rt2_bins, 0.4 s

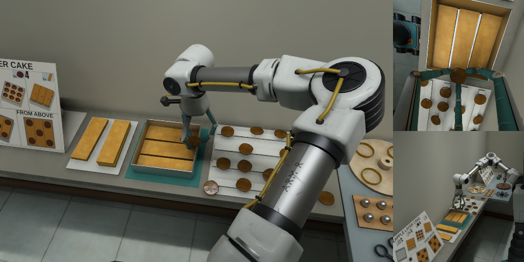R 576 -125 876, -4 3 -100, 93 -36 -5, 42, tips 0 -27 199, 24 13 199, -24 14 199. Base. Camera 8 -210 1610, 64 9 -77, 11 -99 -2

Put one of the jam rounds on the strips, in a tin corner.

0 105 195 128 130 137 73 216 128 128 128 128 128 128 128 128 128 128 128 128
